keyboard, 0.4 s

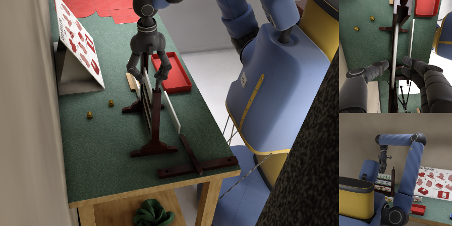R -21 755 1013, 7 100 1, 97 -7 23, 33, tips 0 -29 176, 15 27 178, -15 27 178. Base. Camera 1010, 4 67 74, 100 -6 0

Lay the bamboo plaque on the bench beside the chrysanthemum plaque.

> f5 x6 thumb 0 5 0 index 0 -5 0 middle 0 -5 0
